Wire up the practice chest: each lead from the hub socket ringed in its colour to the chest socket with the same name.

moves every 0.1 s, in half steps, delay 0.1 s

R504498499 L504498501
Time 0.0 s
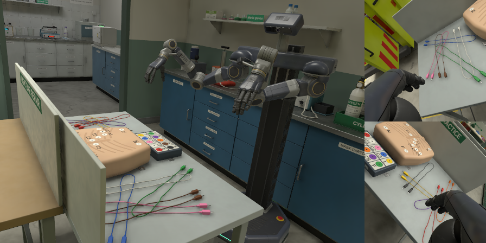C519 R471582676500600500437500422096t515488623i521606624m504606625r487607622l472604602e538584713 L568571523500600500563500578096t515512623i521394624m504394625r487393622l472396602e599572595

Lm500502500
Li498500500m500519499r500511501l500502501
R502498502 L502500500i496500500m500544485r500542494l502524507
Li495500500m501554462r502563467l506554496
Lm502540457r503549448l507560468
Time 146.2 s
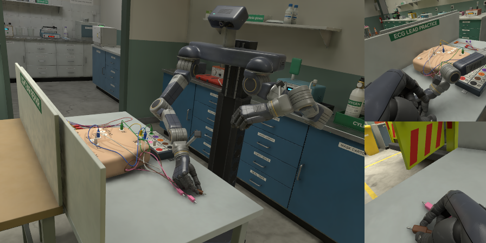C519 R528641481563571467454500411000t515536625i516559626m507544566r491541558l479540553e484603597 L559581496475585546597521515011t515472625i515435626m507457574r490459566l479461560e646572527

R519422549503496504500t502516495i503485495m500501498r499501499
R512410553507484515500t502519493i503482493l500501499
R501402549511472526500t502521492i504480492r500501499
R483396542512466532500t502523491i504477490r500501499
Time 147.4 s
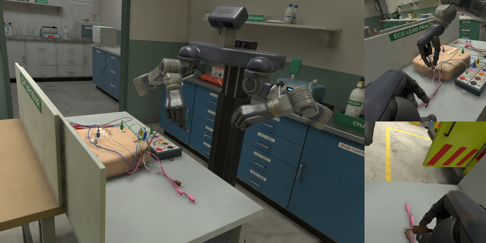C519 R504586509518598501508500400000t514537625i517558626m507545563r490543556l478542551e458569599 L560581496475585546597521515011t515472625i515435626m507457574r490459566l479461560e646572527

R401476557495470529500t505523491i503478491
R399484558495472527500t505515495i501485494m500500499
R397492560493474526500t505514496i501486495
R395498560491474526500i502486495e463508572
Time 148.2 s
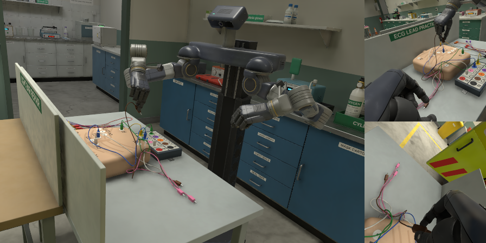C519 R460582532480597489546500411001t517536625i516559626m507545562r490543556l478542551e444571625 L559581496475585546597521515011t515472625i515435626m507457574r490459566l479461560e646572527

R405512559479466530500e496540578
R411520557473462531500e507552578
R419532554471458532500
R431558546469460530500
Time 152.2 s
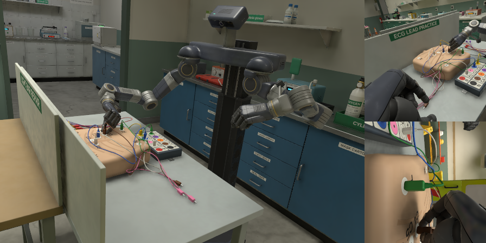C519 R425621553471569433583483447000t507538624i518559626m507545562r490543556l478542551e462609655 L559581496475585546597521515011t515472625i515435626m507457574r490459566l479461560e645572527

R500498500t500497500i499502500
Rt501496500i499503500
R500496502t503491500i499507499m500499503r500499502l500499501
Rt505493500i499506499m500499506r500497503l500500503
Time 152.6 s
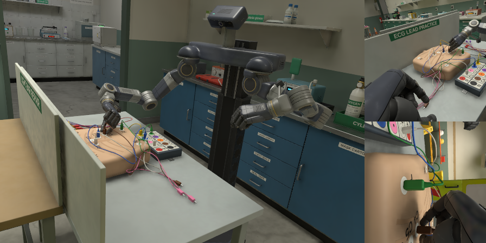C519 R425621553471569434583483446007t508533624i517563626m507545563r490542556l478542551e462609655 L559581496475585546597521515011t515472625i515435626m507457574r490459566l479461560e646572527

Rt506496500i499503499r500498506l500499503
Rt504499501i499500500m499500506r500499504l501498506
Rt503500500i499499500m499500506
R503496504t502500500r500500502l500500503
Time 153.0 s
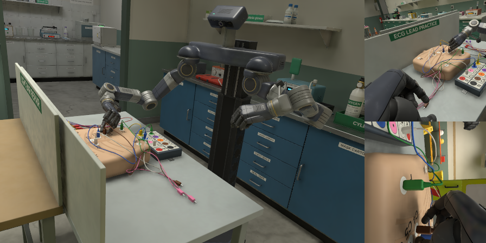C519 R425621553471569433583483446012t513528624i515566625m506544570r490540561l478540556e462609655 L559581496475585546597521515011t515472625i515435626m507457574r490459566l479461560e646572527

R508478511t501500500m500500503r500500502l500500502
R514458520502502500500i500499500r500500502e493492518
R522440518507510497500m500500501r500500502e488484521
R534432510516522489500r500500502
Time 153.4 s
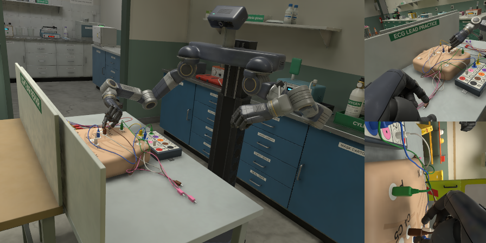C519 R427615556470570435582483445012t515528624i515566625m506544574r490540564l478539559e462608657 L559581496475585546597521515011t515472625i515435626m507457574r490459566l479461560e646572527

R545436490525536481500r500500502
R549448468532548474500
R557462448533552467500
R563472437528552464500
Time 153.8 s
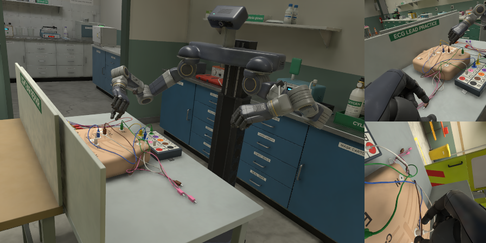C519 R438602550468588464555486418011t515528624i515566625m506544574r490540566l478539559e453598653 L559581496475585546597521515011t515472625i515435626m507457574r490459566l479461560e646572527

R569482432524550463500
R572486427518548464500e481460412
R576490427512544465500e494466412
R579492424508542466500
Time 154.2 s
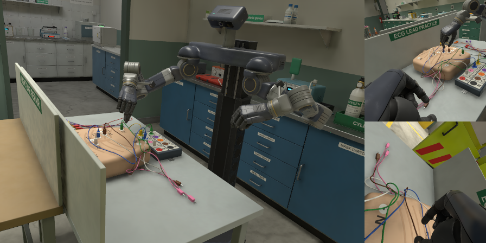C519 R452599537482597485523489403011t515528624i515566625m506544574r490540566l478539559e449591639 L559581496475585546597521515011t515472625i515435626m507457574r490459566l479461560e646572527

R579498424506540466500
R579500424504538469500
R580502426500538467500e530492423
R580506428498540466500e536498432
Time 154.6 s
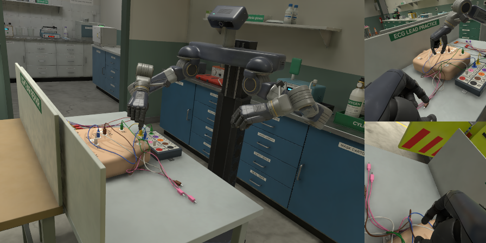C519 R473599518506599491488492401011t515528624i515566625m506544574r490540566l478539559e454587615 L560581496475585546597521515011t515472625i515435626m507457574r490459566l479461560e646572527

R576512431496542466500e541506439
R573518435491544465500
R568528440487546464500
R563538445485548464500
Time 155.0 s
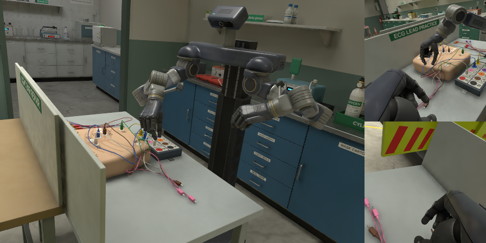C519 R488602504525595483459495409011t515528624i515566625m506544574r490540566l478539559e461588605 L560581496475585546597521515011t515472625i515435626m507457574r490459566l479461560e646572527

R556550453481550463500
R552564462475552464500
R545576467474552468500e559562509
R541582470474548472500
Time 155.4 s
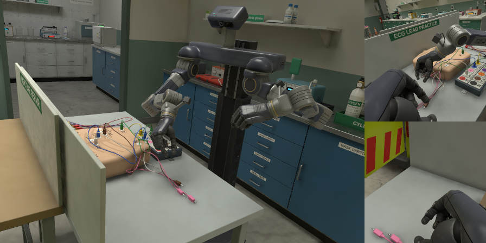C519 R501617491538580453424498435011t515528624i515566625m506544574r490540566l478539559e476603603 L560581496475585546597521515011t515472625i515435626m507457574r490459566l479461560e646572527

R534582473480534481500
R526576477488518490500
R517562481493508497500
R510546488
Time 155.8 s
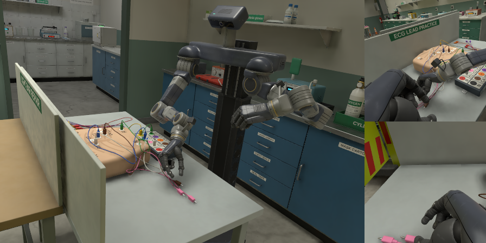C519 R508633484536571439414500449011t515528624i515566625m506544574r490540566l478539559e486609603 L560581496475585546597521515011t515472625i515435626m507457574r490459566l479461560e646572527

R505522495
R500506502
hold
hold
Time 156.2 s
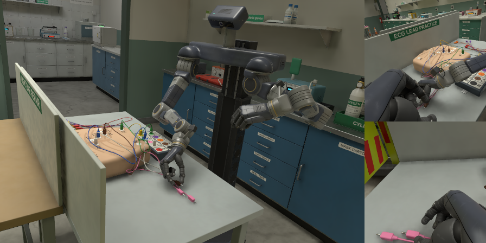C519 R508636484536571439414499449011t515528624i515566625m506544574r490540566l478539559e487610603 L559581496475585546597521515011t515472625i515435626m507457574r490459566l479461560e646572527

R500498502
hold
R501502496500498500500
R506510487500492498500
R508516480500492498500
R509518482500496498500
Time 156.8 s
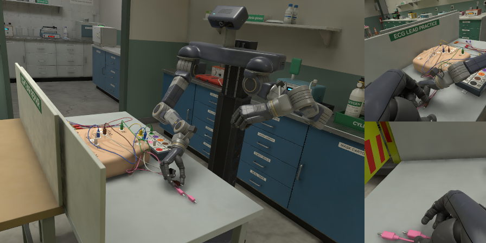C519 R509638481538570440416500446011t515528624i515566625m506544574r490540566l478539559e488608601 L560581496475585546597521515011t515472625i515435626m507457574r490459566l479461560e646572527

R506516489500498500500
R497506493e498490490
R489498494e492488491
R487498496
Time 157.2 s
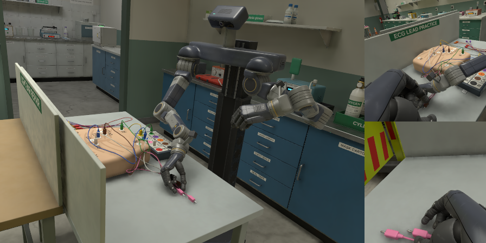C519 R510641478539571441417500445011t515528624i515566625m506544574r490540566l478539559e489607599 L560581496475585546597521515011t515472625i515435626m507457574r490459566l479461560e646572527

R489500498
R491502498
R496502499
R498504502
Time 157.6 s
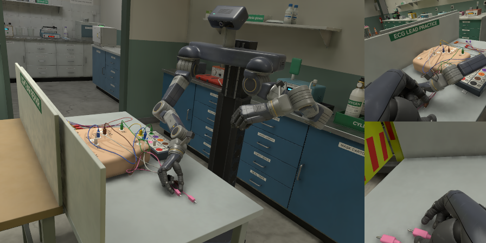C519 R507642477539571441417500445011t515528624i515566625m506544574r490540566l478539559e488606598 L559581496475585546597521515011t515472625i515435626m507457574r490459566l479461560e646572527

R501504504
hold
R500500502
Rt500503500i500497500
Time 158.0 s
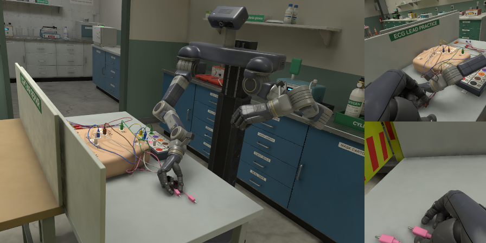C519 R508642477539570441417500445011t515528624i515566625m506544574r490540566l478539559e488606598 L559581496475585546597521515011t515472625i515435626m507457574r490459566l479461560e646572527

Rt500504500i500495500
Rt500504500
Rt499504500i500495500
Rt499504500i500495500
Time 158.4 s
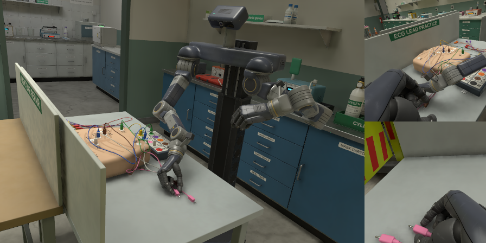C519 R508642477539570441417500445006t516532624i515561625m506544574r490540566l478539559e488606598 L560581496475585546597521515011t515472625i515435626m507457574r490459566l479461560e646572527

Rt499504500i500495500
Rt500503499i501496499
Rt500513495i502487495m500500498r500500498l501500499
Rt501519493i503482492m500500497r500500497l501500497
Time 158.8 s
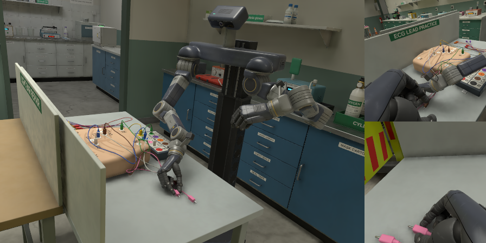C519 R507642477539570441417500445002t516534624i516557625m506544574r490540566l479539559e488606598 L560581496475585546597521515011t515472625i515435626m507457574r490459566l479461560e646572527

Rt501512496i502490496m500500497r500500497
Rm500500497r500500497l501500497
Rm500500497r500500497
Rt500510497m500500497r500500497l500500498
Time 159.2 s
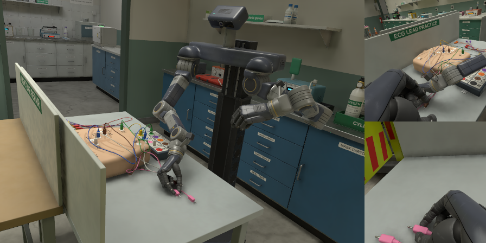C519 R507643477539571441417500445001t516535624i516558625m506544570r490540561l479539555e488606598 L559581496475585546597521515011t515472625i515435626m507457574r490459566l479461560e646572527

hold
Rm500500497r500501497l500500498
R501496504
R501480504m500500497r500501498l500501498
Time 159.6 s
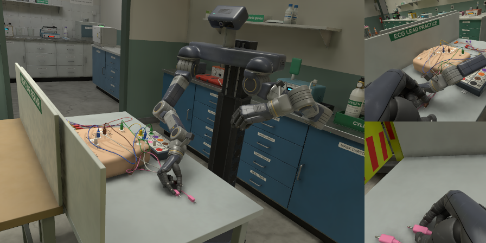C519 R508642477539571441417500445001t516535624i516558625m506544567r490540559l479540553e488606598 L559581496475585546597521515011t515472625i515435626m507457574r490459566l479461560e646572527

R498460502
R498450502t502510497m500500497r500501499
R500456502
R500474502m500501499r499501499l500501499
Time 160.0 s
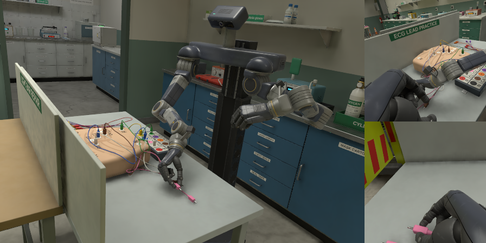C519 R507635477539570441417500445001t515535624i516558625m506544563r490541557l478541552e487605598 L559581496475585546597521515011t515472625i515435626m507457574r490459566l479461560e646572527

hold
hold
R493476505r500501499
R481454510
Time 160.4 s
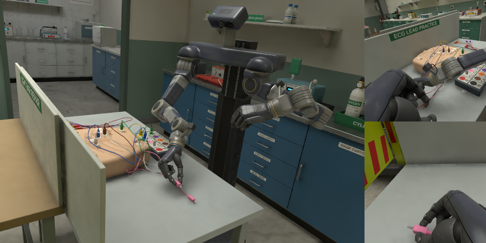C519 R507631477539571441417500445002t516535624i516558625m506545563r490542556l478542551e486604597 L560581496475585546597521515011t515472625i515435626m507457574r490459566l479461560e646572527

R460440516505500503500e467480500
R441434521512500508500e459468498
R438418526521498514500t502511497i502488496e460448481
R442402527530498521500t502510497i501490496e467428466
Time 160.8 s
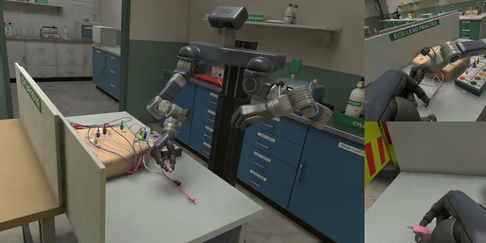C519 R497619481536576445416500445002t516535624i516558625m506545563r490543556l478542551e480601598 L559581496475585546597521515011t515472625i515435626m507457574r490459566l479461560e646572527

R448392528535498524500t502513496i502487495e475412456
R451390532535500524500t502515495i502485494e482406457
R442400537535500524500t502518494i503482493e484408466
R429414544535500524500t502520492i503480491e484416479
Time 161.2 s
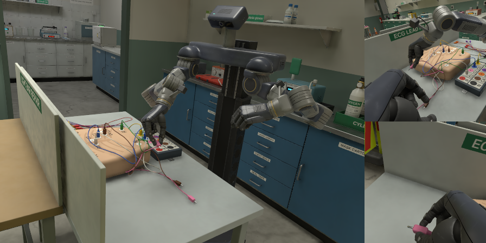C519 R485597488522592467417500444002t516535624i516558625m506545563r490543556l478542551e474583590 L560581496475585546597521515011t515472625i515435626m507457574r490459566l479461560e646572527

R416434552535500524500t502518494i503482493r500501500e480428492
R409452558535500522500t502510497i502489497m500500499e476440502
R402468561533500522500t502509497i502490496
R400482562531498523500i501489496
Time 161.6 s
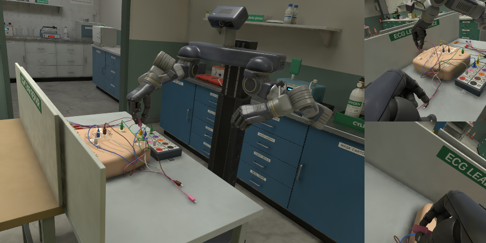C519 R466584500505600493417500444002t516535624i517558626m506545563r490543556l478542551e469568588 L559581496475585546597521515011t515472625i515435626m507457574r490459566l479461560e646572527

R398492562530498521500
R396500564530500521500
R398504564533500522500t501512496i502489496e474482523
R402510561535500526500e479482518
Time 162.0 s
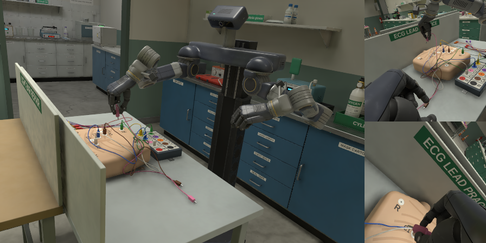C519 R443583514489598516417500444002t517534624i516558625m506545562r490543556l478542551e462563593 L559581496475585546597521515011t515472625i515435626m507457574r490459566l479461560e646572527

R409518558540500529500e488488512
R418532550545500532500t501514496i502486495e500496500
R434558539545500532500t501516494i503483493
R453584529538498527500t501514496i503486495
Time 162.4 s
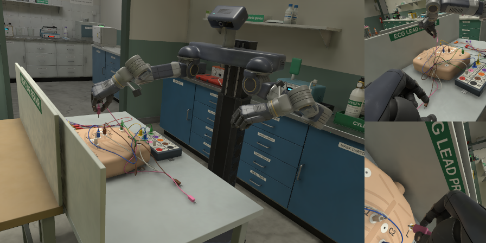C519 R421591528467580549417500444002t517535624i516558625m506545562r490543556l478542551e460561595 L560581496475585546597521515011t515472625i515435626m507457574r490459566l479461560e646572527

R471594520524498518500t501516494i503484493
R484592513510500508500t500509497i501489496
R493574507503500504500
R499552504t500510497i501490497
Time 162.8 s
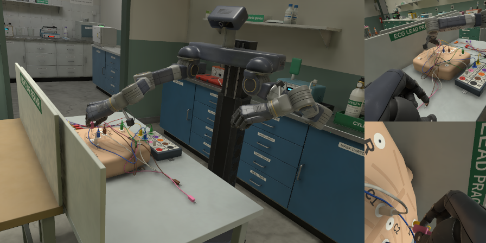C519 R416609531460571558418500443002t517534624i516557625m506545562r490543556l478542551e462571595 L559581496475585546597521515011t515472625i515435626m507457574r490459566l479461560e646572527

R502528502
hold
hold
R499498504
hold
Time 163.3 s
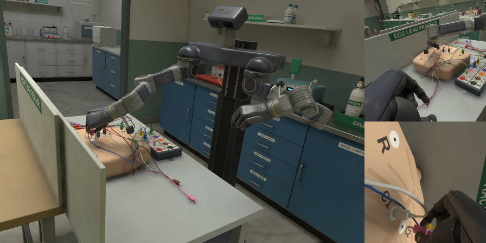C519 R416613531460571558418500443002t516535624i516558625m506545562r490543556l478542551e463573595 L560581496475585546597521515011t515472625i515435626m507457574r490459566l479461560e646572527

hold
hold
R499498504
hold
hold
